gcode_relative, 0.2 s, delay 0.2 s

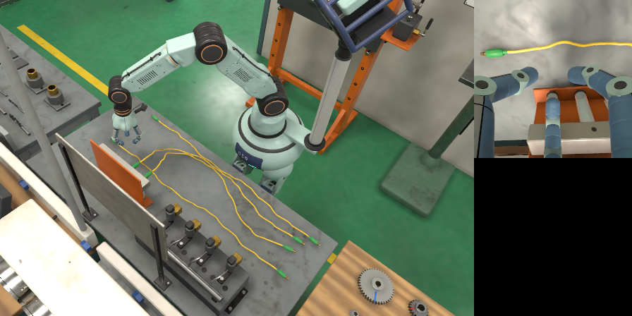R 419 -342 969, 1 -1 -100, 57 82 0, 38, tips 0 -27 146, 23 13 147, -24 14 147. Base. Camera 980 515 2117, -53 -33 -78, -63 77 10

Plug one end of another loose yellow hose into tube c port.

G91 G1 X-0.5 Y-22.0 Z-10.1 A0.2 B0.1 C-12.8 S38.2
